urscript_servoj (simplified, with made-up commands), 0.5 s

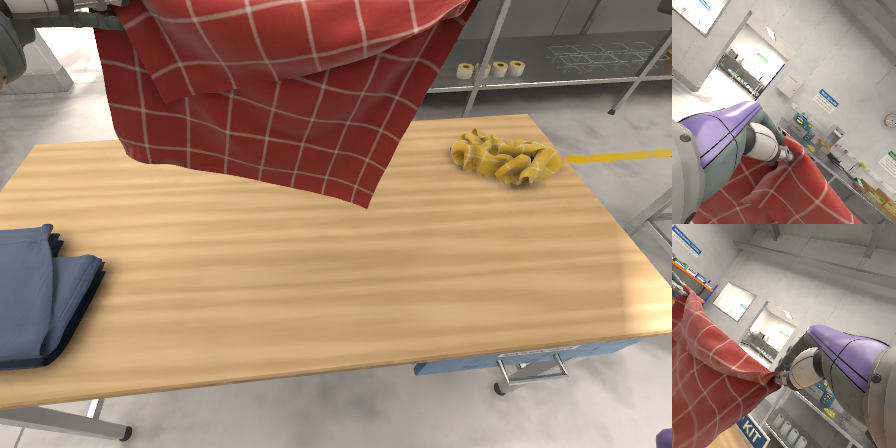R joints 144 77 -119 117 84 -12 17, 531 -205 1271, 58 40 -71, 58 40 71, 0, tips 16 43 124, 22 55 126, 6 47 123, -12 47 122. L joints 57 71 -33 129 20 -37 137, 533 195 1270, 60 -78 -17, -80 -57 -17, 0, tips 15 -42 126, 22 -53 126, 5 -48 124, -13 -47 122. Torso joints 497. Base. Head -5 52. Camera 123 -7 1383, 61 -5 -79, -9 -100 0
right: servoj([2.5080, 1.3468, -2.0707, 2.0389, 1.4638, -0.2045, 0.2886])
right: rq_move(255)
right: set_thumb([0.016, 0.043, 0.124])
right: set_index([0.022, 0.055, 0.126])
right: set_middle([0.006, 0.047, 0.123])
right: set_ring([-0.012, 0.047, 0.122])
left: servoj([0.9922, 1.2461, -0.5708, 2.2522, 0.3463, -0.6507, 2.3844])
left: rq_move(255)
left: set_thumb([0.015, -0.042, 0.126])
left: set_index([0.022, -0.053, 0.126])
left: set_middle([0.005, -0.048, 0.124])
left: set_ring([-0.013, -0.047, 0.122])
set_torso([0.497])
set_base([0.000, 0.000, 0.0000])
set_head([-0.0859, 0.9079])

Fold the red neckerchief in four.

right: servoj([2.5241, 1.3944, -2.0622, 2.0856, 1.5712, -0.2452, 0.1749])
right: set_thumb([0.021, 0.081, 0.102])
right: set_index([0.019, 0.029, 0.113])
right: set_middle([0.005, 0.040, 0.118])
left: servoj([0.8068, 1.3086, -0.5025, 2.3251, 0.1556, -0.6119, 2.4812])
left: set_thumb([0.021, -0.087, 0.100])
left: set_index([0.018, -0.024, 0.111])
left: set_middle([0.005, -0.037, 0.118])
set_head([-0.0888, 0.9065])
